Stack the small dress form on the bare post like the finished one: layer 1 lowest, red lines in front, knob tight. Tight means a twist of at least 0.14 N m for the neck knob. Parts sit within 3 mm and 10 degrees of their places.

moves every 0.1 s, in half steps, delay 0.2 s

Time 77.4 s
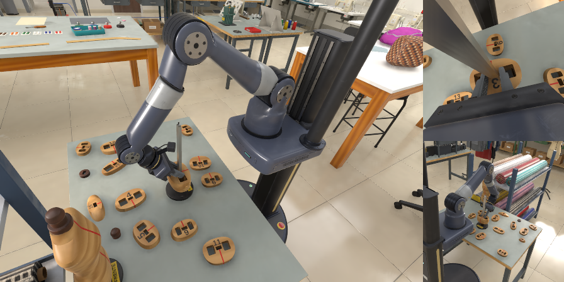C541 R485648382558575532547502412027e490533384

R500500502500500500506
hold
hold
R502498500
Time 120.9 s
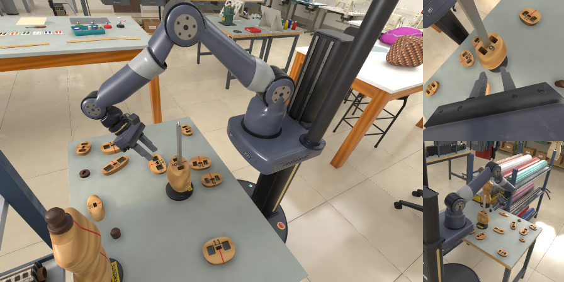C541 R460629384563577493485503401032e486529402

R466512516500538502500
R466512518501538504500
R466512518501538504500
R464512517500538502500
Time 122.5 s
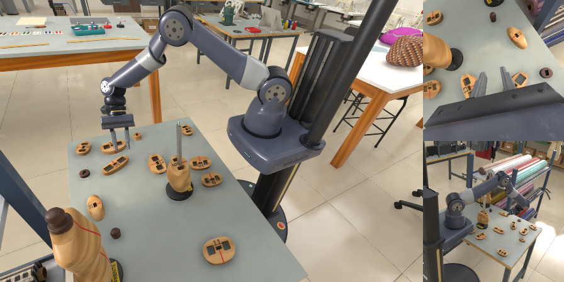C541 R427641400516580442404500474032e479537428

R460510521500538502500
R461510523500538500500
R461512525500540500500
R461512523500540502500
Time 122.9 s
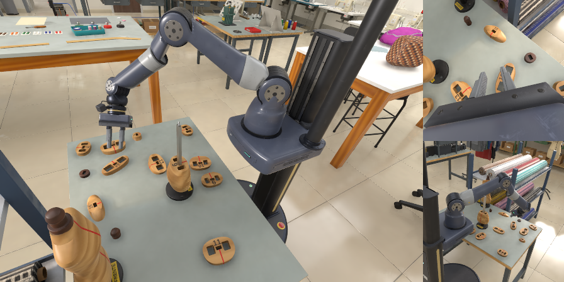C541 R418644405498579439400499502032e479538432

R463510523500538502500
R461510525500538500500
R461512527498538500500
R461512527498536502500
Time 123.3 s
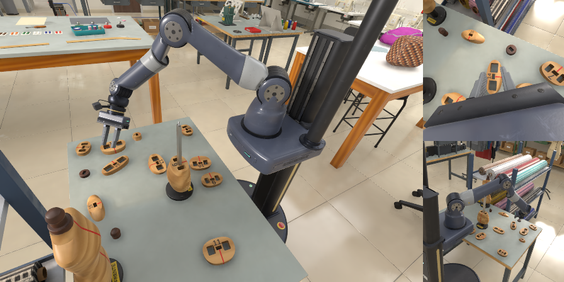C541 R409647410480579442405499531032e479540434

R461512525500538502500
R461510525500538502500
R463510525498538502500
R463510527498538502500
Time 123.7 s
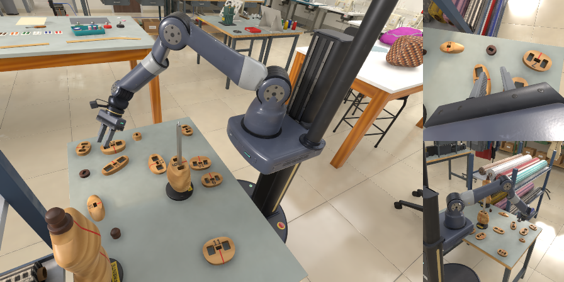C541 R400650416464579450418499557032e478542435

R463512527500538502500
R465512527500538502500
R467510526498538502500
R469510526498538502500
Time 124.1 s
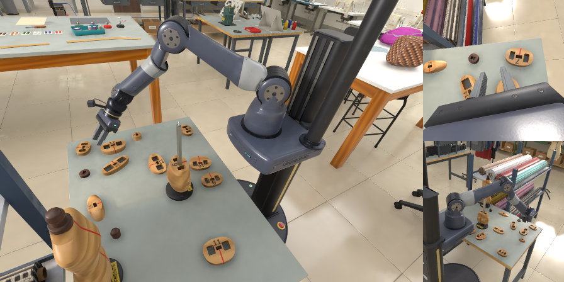C541 R391652421450577461437499578032e477545435

R469512528499538504500
R467514526499538504500
R465516525499536504500
R464522517499528504500
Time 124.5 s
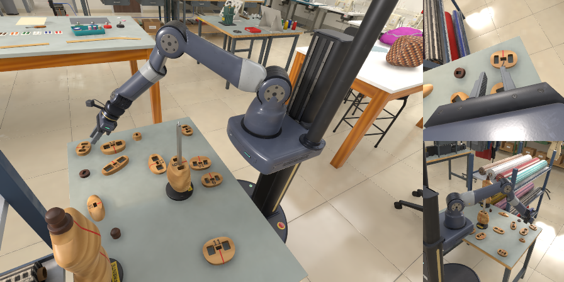C541 R384655427439576476462499593032e476548434

R467528508499518504500
R478520503500510502500
R492506501500504502500
hold
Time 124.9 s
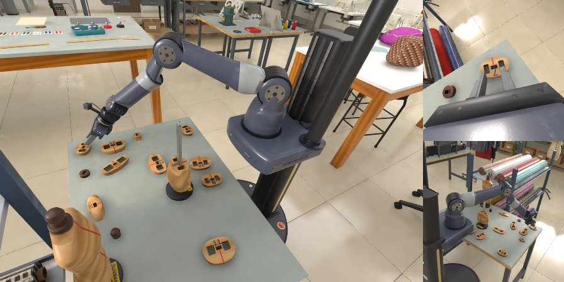C541 R376661430434574486480500598032e473556432

hold
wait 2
R504498499
hold
hold
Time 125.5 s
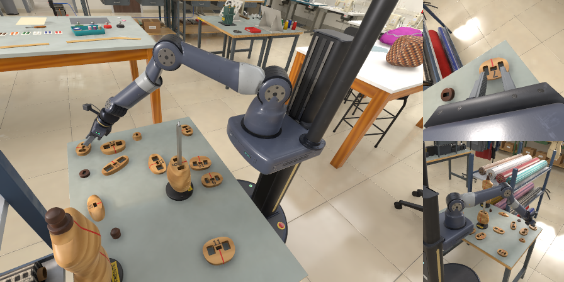C541 R375661430434574487481500598032e473558431

R489514495
R475530493
R471536492
R473528495
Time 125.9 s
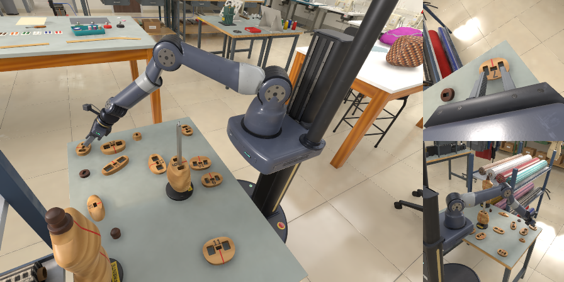C541 R374662430433574487481500598032e473559431

R486516498500500500500
hold
hold
hold
